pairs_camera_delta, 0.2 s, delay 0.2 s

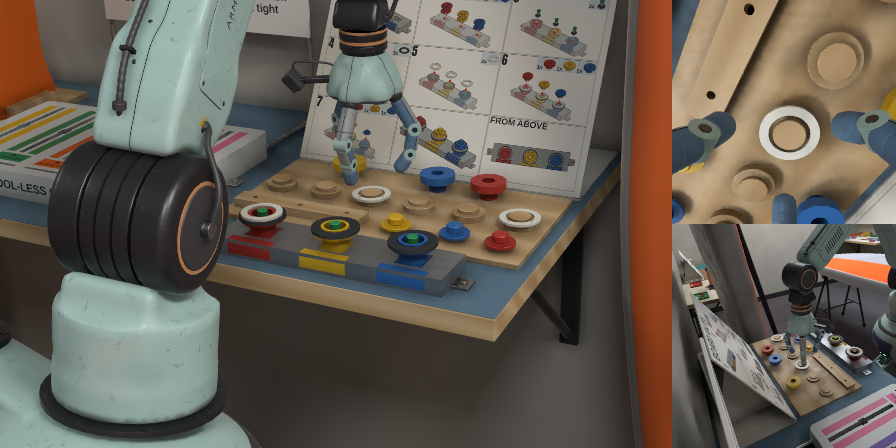R 40 -79 1448, 4 92 40, 47 -37 80, 70, tips 0 -43 147, 37 21 147, -37 22 147. Camera 1431, -4 -91 -41

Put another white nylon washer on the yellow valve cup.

position x=+5 y=+14 z=+11 rotation rx=+0.4 ry=+0.1 rz=-0.4 grip=+1 thumb thumb_x=+0 thumb_y=+0 thumb_z=+0 index index_x=+0 index_y=+0 index_z=+0 middle middle_x=+0 middle_y=+0 middle_z=+0
